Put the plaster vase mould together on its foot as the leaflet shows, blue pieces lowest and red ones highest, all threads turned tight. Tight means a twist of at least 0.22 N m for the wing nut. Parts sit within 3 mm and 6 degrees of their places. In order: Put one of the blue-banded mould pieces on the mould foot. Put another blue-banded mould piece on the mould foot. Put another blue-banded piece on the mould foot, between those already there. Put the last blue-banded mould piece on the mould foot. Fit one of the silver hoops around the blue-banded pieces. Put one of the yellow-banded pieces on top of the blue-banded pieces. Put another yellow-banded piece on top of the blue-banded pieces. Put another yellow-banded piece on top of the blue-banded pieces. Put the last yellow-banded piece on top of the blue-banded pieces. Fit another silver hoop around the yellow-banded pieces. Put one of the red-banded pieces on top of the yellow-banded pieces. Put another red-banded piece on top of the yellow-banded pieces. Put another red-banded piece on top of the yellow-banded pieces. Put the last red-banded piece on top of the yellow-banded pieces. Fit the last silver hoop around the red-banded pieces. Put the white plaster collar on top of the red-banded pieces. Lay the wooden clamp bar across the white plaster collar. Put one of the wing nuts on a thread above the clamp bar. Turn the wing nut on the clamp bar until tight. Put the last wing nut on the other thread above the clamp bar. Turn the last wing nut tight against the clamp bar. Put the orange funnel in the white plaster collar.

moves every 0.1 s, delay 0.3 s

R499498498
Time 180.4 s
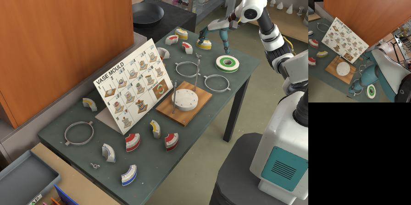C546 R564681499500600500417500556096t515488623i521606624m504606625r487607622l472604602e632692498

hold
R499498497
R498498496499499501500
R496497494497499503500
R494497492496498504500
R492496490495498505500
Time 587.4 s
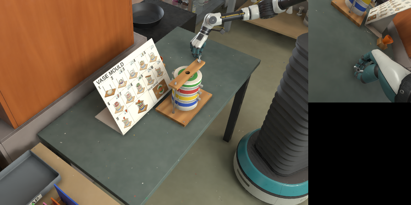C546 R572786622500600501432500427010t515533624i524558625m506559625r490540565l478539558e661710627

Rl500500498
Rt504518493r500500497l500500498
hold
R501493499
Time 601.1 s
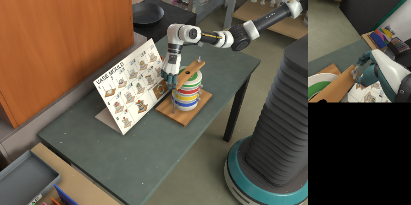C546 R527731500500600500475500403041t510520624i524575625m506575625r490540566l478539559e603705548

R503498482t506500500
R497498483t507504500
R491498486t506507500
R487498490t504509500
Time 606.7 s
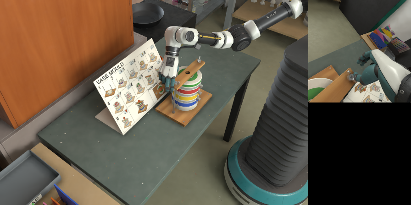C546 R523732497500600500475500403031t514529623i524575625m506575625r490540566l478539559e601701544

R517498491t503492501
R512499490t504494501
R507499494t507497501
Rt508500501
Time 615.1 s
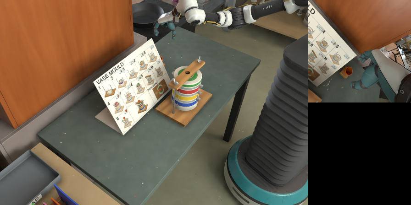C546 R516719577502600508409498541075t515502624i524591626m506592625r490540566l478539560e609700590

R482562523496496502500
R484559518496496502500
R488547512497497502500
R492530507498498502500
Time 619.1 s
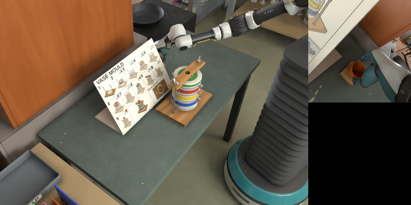C546 R509771593500600500407500537051t515514624i524580625m506580625r490540561l479540555e613710583

R502483500
R501471500
R502461499r500501499l500501498
R506456495499499499500
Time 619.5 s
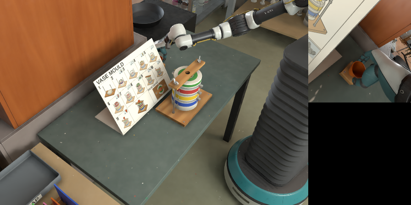C546 R510768593500600500407500537051t515514624i524580625m506580625r490541557l478541553e614709585

R511454489500496498500
R517455481499493497500r499501499
R525456471499490495500
R531458462499487493500
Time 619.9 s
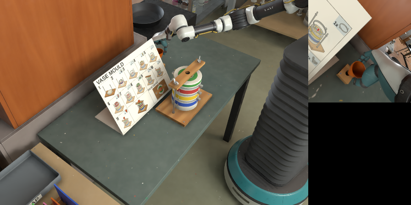C546 R511753591501600500407501536051t515514624i524580625m506580625r490542556l478542551e615704594

R534461454498485492500
R531463449497482491500
R526464446496480492500
R519463444497479496500
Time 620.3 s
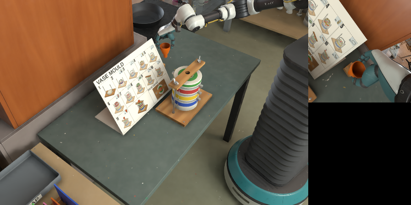C546 R523737577508600500402508520051t515514624i524580625m506580625r490543556l478542551e617694606

R513461446499479503500
R512463449500478508500
R514469454500478509500
R515478459499480507500
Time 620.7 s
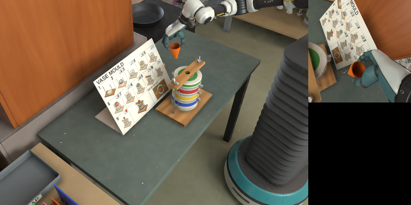C546 R531724559514599500401514496051t515514624i524580625m506580625r490543556l478542551e614693605

R514484466499483504500
R513489470499486502500
R513492471499486501500
R514494470498486501500
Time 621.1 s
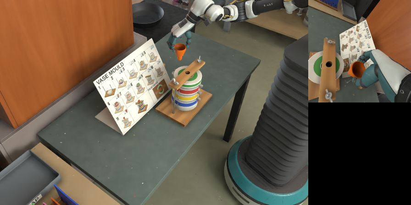C546 R535714541503600502406504467051t515514624i524580625m506580625r490543556l478542551e612699597

R515495471498486500500
R514499474499488500500
R511505479499490500500
R508507485500493500500
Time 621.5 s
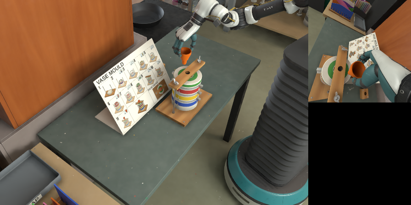C546 R540711530501600501414501450051t515514624i524580625m506580625r490543556l478542551e611704589

hold
hold
hold
hold
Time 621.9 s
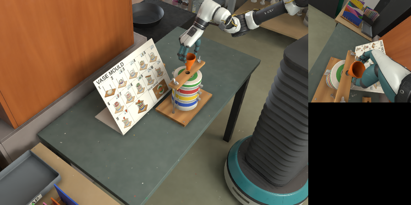C546 R544713522501600501421501439051t515514624i524580625m506580625r490543556l478542551e612710581

R501502500
R501506500499500501500
R501508500
R501507500
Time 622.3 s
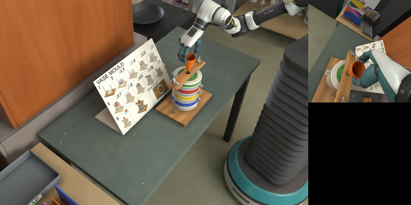C546 R544713522501600501421501439051t515514624i524580625m506580625r490543556l478542551e612709581

R501505499
R501504499
R501504499
R501504499
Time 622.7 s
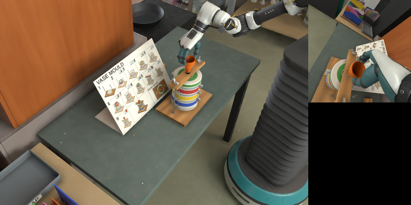C546 R544717523500600500421500439051t515514624i524580625m506580625r490543556l478542551e614710583

hold
hold
hold
R502501499501500501500
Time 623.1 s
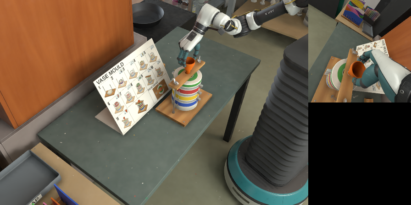C546 R544719523500600500421500439051t515514624i524580625m506580625r490543556l478542551e615711583

R502505499
R502508499
R501509499501500500500
R501508499
R501507499
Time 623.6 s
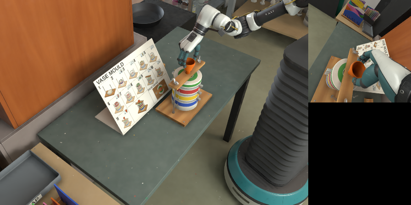C546 R544721523499600501421500439051t515514624i524580625m506580625r490543556l478542551e616713583

R501506500
R501505500
hold
hold
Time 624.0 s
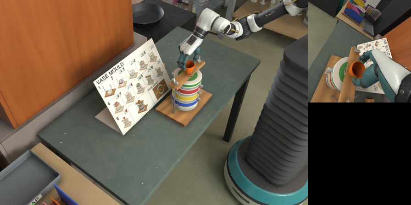C546 R544724523499600501421500439051t515514624i524580625m506580625r490543556l478542551e617714582

R501499499
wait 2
Rt500507500i500497500m500496500
Rt500501500i500500501m500499500
Rt500498500i500502500m500502500
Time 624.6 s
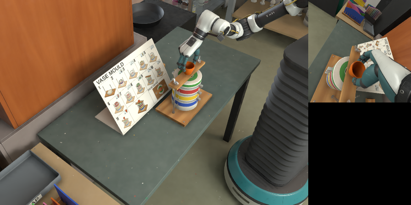C546 R544725523499600501421500439052t515514624i524580625m506580625r490543556l478542551e618715582

Rt500496500i500504500m500504500
Rt500492500i500508500m500509500r500499502l500499501
Rr501497503l501497503
Ri500504500m500504500r500498506l500499504
Rt500499500r500499504l501498504
Rr500500503l501499506
Rr500500502
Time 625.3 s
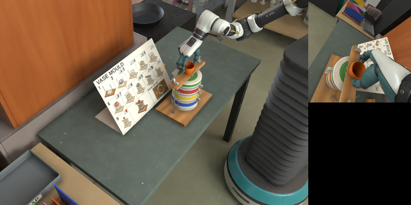C546 R544726523500600501421500439068t515506624i524589626m506589625r490541558l478540553e618715582

Rr500500502
Rr500500502
Rr500500502
R501497499r500500502
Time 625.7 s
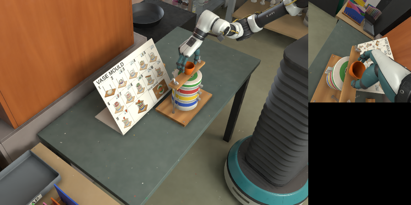C546 R544726523500600501421500439068t515505624i524589626m506588625r490540563l479539559e618715582

R501490499r500500502
R502482499t500494500i500506500m500506500
R503474500t500489500i500510500m500511500
R505469500i500509500
R513462499499500500500
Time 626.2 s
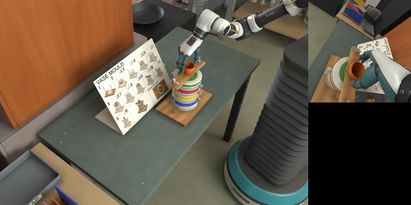C546 R544722523499600501421500439070t515504624i524590626m506589625r490540566l479539559e616714582

R521459499
R528455499
R530455499500500499500
R526462499
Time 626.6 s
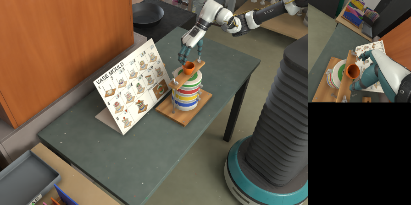C546 R548709523499600500421500439090t515494624i524599626m507599625r490540566l479539559e612707585

R518472499499500499500
R510484498
hold
hold
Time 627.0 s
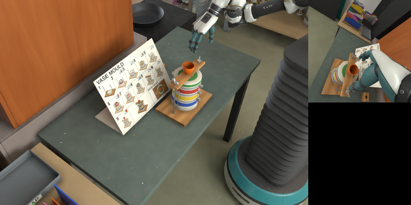C546 R558694523500600500421500439090t515494624i524599626m507599625r490540566l479539559e608699590

hold
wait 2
R500499497
hold
hold
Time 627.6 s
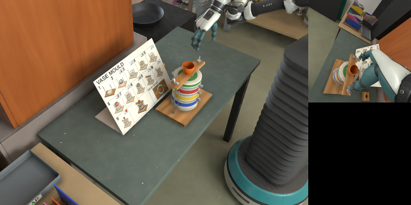C546 R559693523500600500421500439090t515494624i524599626m507599625r490540566l479539559e607698591

hold
hold
hold
hold
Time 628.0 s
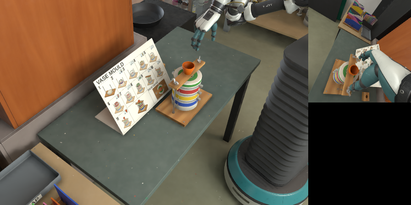C546 R559693522500600499421500439090t515494624i524599626m507599625r490540566l479539559e607699589

hold
hold
hold
hold
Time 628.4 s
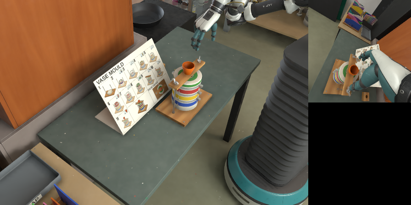C546 R559693522500600499421500439090t515494624i524599626m507599625r490540566l479539559e607699589

hold
hold
hold
hold
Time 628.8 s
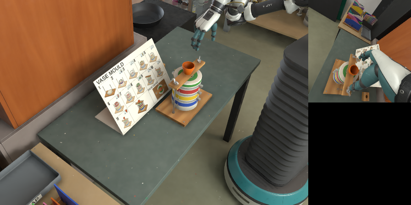C546 R559693522500600499421500439090t515494624i524599626m507599625r490540566l479539559e607699589

done
